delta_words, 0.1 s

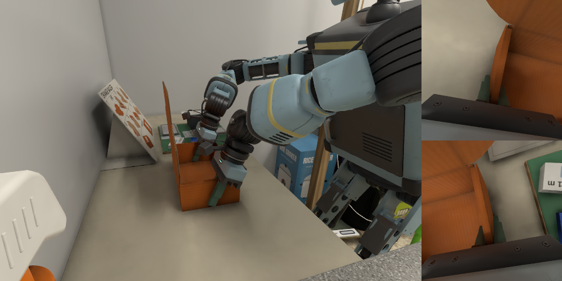R -61 356 716, -39 92 -10, -24 0 97, 9. L 1 355 468, -41 91 -11, -25 1 97, 10. Base. Camera 377, 0 38 93, 100 1 0

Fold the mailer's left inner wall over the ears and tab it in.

R left 1 down 4 near 1 tipleft 1 close 9 L left 1 down 15 away 1 tipleft 1 close 1 B500500500
